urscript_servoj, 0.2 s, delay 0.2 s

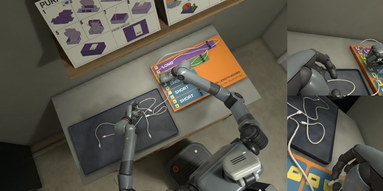R joints 36 35 -25 82 71 -66 -39, 655 -164 35, 6 7 -100, 47 88 10, 0, tips 14 35 107, 24 50 110, 6 45 63, -14 43 56. L joints 42 59 -48 104 89 -40 48, 598 79 120, -26 -72 -64, -96 20 17, 9, tips 17 -28 108, 26 -64 109, 6 -44 75, -13 -40 67. Torso joints 648. Base. Camera 286 218 1508, 25 -14 -96, -63 -77 -5
servoj([0.6248, 0.6164, -0.4341, 1.4289, 1.2412, -1.1581, -0.6892]) # right
rq_move(255) # right
set_thumb([0.014, 0.035, 0.107]) # right
set_index([0.024, 0.050, 0.110]) # right
set_middle([0.006, 0.045, 0.063]) # right
set_ring([-0.014, 0.043, 0.056]) # right
servoj([0.7367, 1.0373, -0.8345, 1.8126, 1.5612, -0.7041, 0.8291]) # left
rq_move(230) # left
set_thumb([0.017, -0.028, 0.108]) # left
set_index([0.026, -0.064, 0.109]) # left
set_middle([0.006, -0.044, 0.075]) # left
set_ring([-0.013, -0.040, 0.067]) # left
set_torso([0.648])
set_base([0.000, 0.000, 0.0000])

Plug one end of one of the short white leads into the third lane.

servoj([0.6143, 0.6071, -0.4416, 1.4017, 1.2426, -1.1436, -0.7138]) # right
set_thumb([0.021, 0.059, 0.093]) # right
set_index([0.022, 0.028, 0.090]) # right
set_ring([-0.013, 0.043, 0.056]) # right
servoj([0.7412, 1.0308, -0.8362, 1.8031, 1.5631, -0.7075, 0.8261]) # left
rq_move(229) # left
set_thumb([0.017, -0.029, 0.108]) # left
set_middle([0.006, -0.044, 0.074]) # left
set_ring([-0.013, -0.040, 0.066]) # left
set_base([0.000, 0.000, 0.0005])
